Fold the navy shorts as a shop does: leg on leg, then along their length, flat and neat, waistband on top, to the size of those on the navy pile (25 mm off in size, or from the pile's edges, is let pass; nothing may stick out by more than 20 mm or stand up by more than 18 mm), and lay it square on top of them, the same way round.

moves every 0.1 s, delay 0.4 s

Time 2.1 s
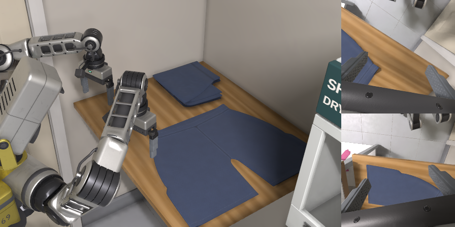C536 R477703477500600500421500561110e461670411 L439708548500600500421500561110e368667545

hold
R500497500 L500498500
R500491500e500491500 L500491500e500491500
R500483500e500482500 L500483500e500482500
R500477500e500478500 L500477500e500478500
R500474500e499478501 L500474500e501479499
R500476500e499479501 L500476500e501480499
R500481500e500480500 L500480500e500480500
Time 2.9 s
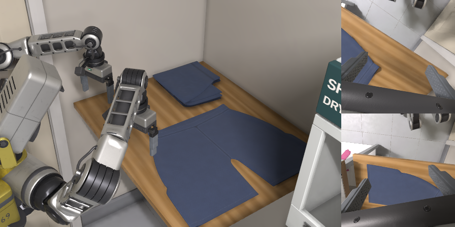C536 R477699477500600500421500561110e460669411 L439705548500600500421500561110e368666545

R500482500e501480500 L500481500e500480500
R500483500e501481499 L500483500e499480501
R500488500e501483498 L500488500e498481502
R500495500
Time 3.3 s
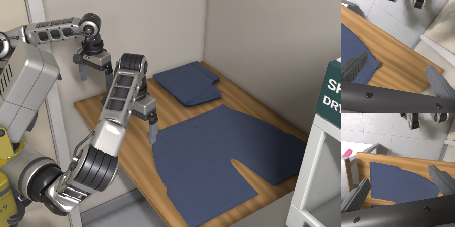C536 R477689477500600500421500561110e460659411 L439694548500600500421500561110e369656544

hold
hold
hold
hold
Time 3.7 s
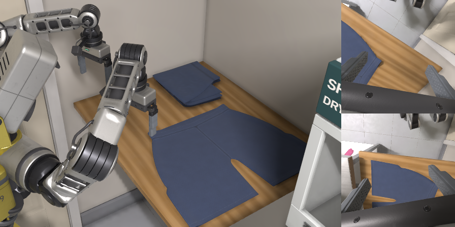C536 R477683477500600500421500561110e460651411 L439688548500600500421500561110e368647545

B500500499
B500500494
B500500486
B500500476
R500500499 B500500467
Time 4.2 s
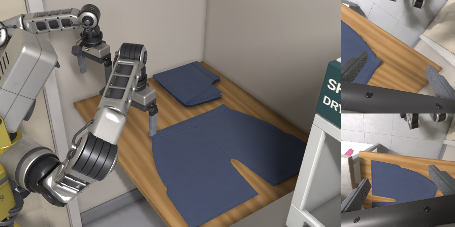C536 R477683477500600500421500561110e460650411 L439688548500600500421500561110e368647545

B500500459
B500500452
L501500499 B500500445
R500500499 B500500439
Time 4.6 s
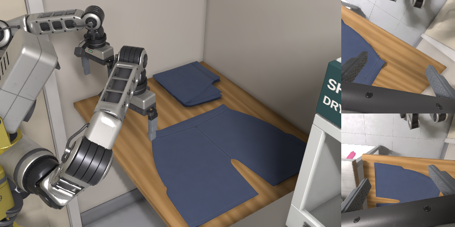C536 R477683472500600500424500565110e458650407 L443688545500600500424500565110e372647545

B500500434
B500500429
B500500425
B500500422
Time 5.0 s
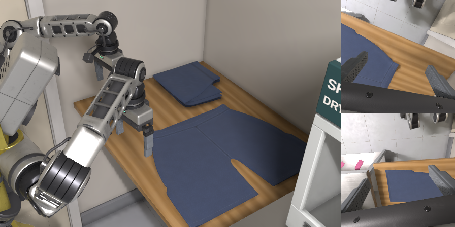C536 R476683456500600500435500576110e448650396 L454688533500600500435500576110e383647545

B500500421
B500500420
B500500421
B500500422
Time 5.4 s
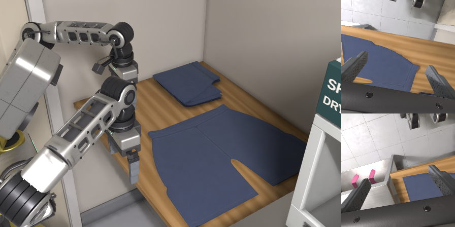C536 R471683434500600500454500589110e431651382 L467688514500600500454500589110e399647542

B500500425
B500500429
B500500433
B500500438
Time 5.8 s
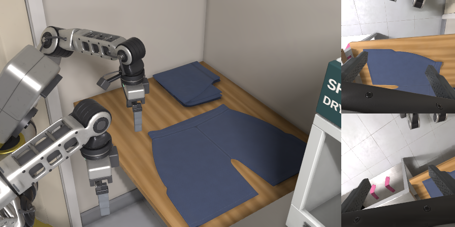C536 R459683412500600500477500597110e408651371 L475688490500600500477500597110e416647534

B500500445
B500500452
B500500459
B500500467
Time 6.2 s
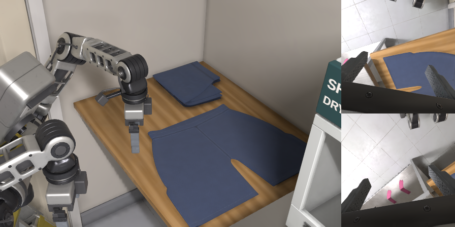C536 R445683395500600500499500600110e385651367 L477688469500600500499500600110e429647523

R501500500 L500500501 B500500476
B500500485
R501500501 B501500493
B507500499
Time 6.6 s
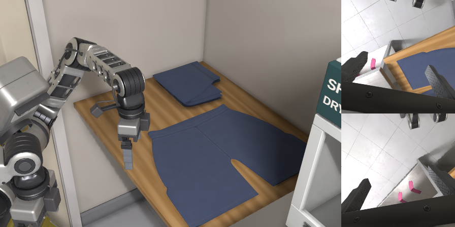C536 R435683387500600500512500599110e369651367 L476688456500600500511500599110e437647514

B518500501
B532500500
L503501500 B545500499
B554500500
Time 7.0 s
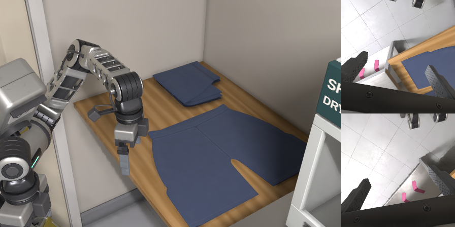C536 R431683384500600500517500599110e364651367 L476688450500600500517500599110e440647511

B559500500
B559500500
B556500500
B550500500
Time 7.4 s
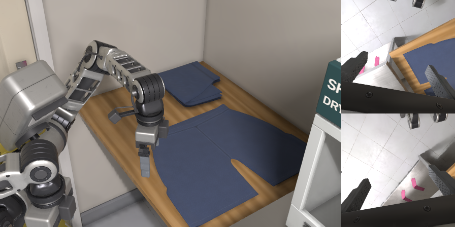C536 R446683382500600500517500599110e377650365 L491688448500600500517500599110e452647509

B540500499
R499499500 B528500499
B514500500
B503500505
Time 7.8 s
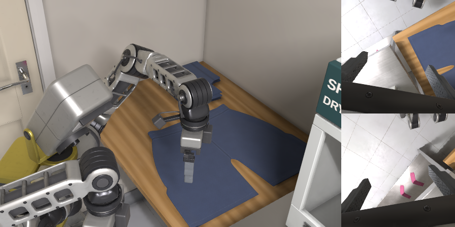C536 R469683378500600500517500599110e403650361 L514688444500600500517500599110e478647505

B498500515
B499500528
L501500501 B500500542
R502501501 B501500554
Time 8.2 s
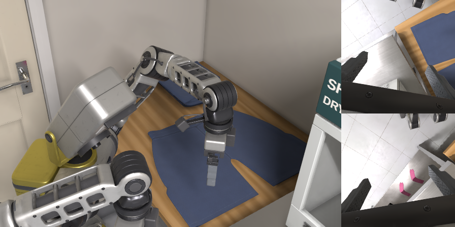C536 R483683375500600500517500599110e416650359 L528688442500600500517500599110e491647503

B501500563
L500500501 B500500568
B500500571
B500500571
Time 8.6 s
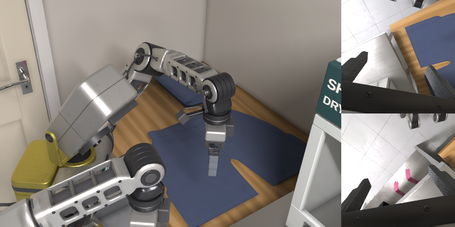C536 R490683382500600500507500600110e424650358 L528688452500600500506500600110e487647508

B500500569
B500500563
B500500554
B500500542
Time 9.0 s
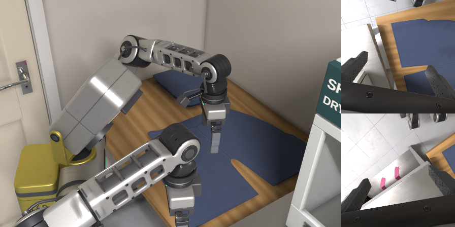C536 R506683397500600500485500599110e445650360 L527688474500600500485500599110e476647520

B500500530
R500500499 L500500499 B500500516
hold
hold
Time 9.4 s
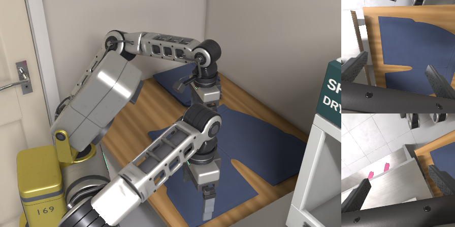C536 R515683411500600500469500595110e464650365 L524688491500600500469500595110e464647528

R500500499 L500500499
hold
hold
L494503513500499500495
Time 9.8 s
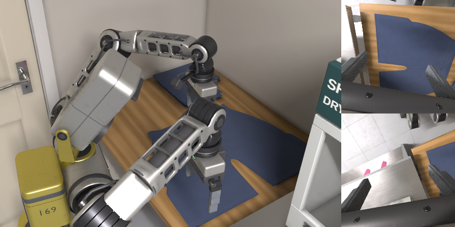C536 R518683416500600500464500593110e470650367 L522688496500600500463500593110e460647530

L488506526500498500490
L484509534500497500500
L483512536500497500495e478498530
L482515539500497500500e478503535
L480517541500497500495e479510540
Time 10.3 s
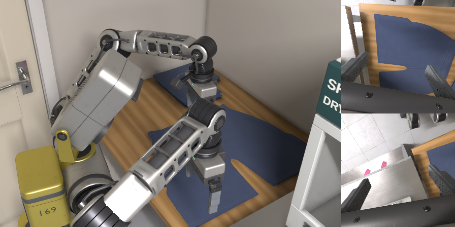C536 R518683416500600500464500593110e470650367 L522688496500600500463500593108e459647532

L480521542500496501500e479513539
L480523542500496501495e480518540
L480526541500496500500e479521538
L481529540501496500495e478523535
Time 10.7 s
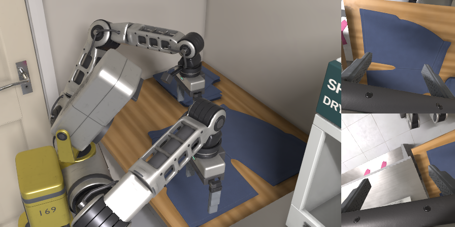C536 R518683416500600500464500593110e470650367 L514694514500600500459500591095e449647546

L481532538501496500500e480524531
L483533535500495501495e481529531
L484534532500495501500e483530527
L485535529500496500495
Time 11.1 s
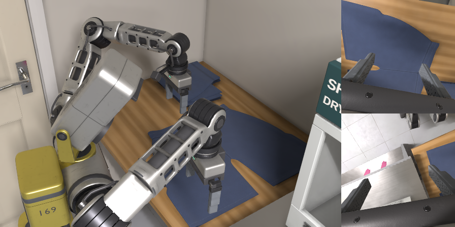C536 R518683416500600500464500593110e470651367 L505704533500600499453501588085e440654564

L487536525e484530520
L488538522501499500495e487531518
L490540519e489532516
L491541516500500500495
